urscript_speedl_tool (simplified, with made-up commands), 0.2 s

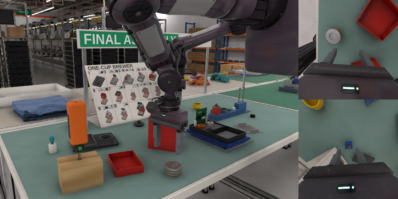R 144 297 1211, 0 100 0, 23 0 -97, 46. L 60 315 701, 0 100 0, -74 0 67, 73. Base. Camera 374, 0 23 97, 100 -1 0

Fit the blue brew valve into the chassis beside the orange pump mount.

right: speedl(in_tool([0.005, 0.006, 0.095, 0.04, -0.01, 0.05]), a=5)
right: rq_move(147)
left: speedl(in_tool([0.000, 0.000, 0.000, 0.00, 0.00, 0.00]), a=5)
left: rq_move(87)
set_base([0.000, 0.000, 0.00])
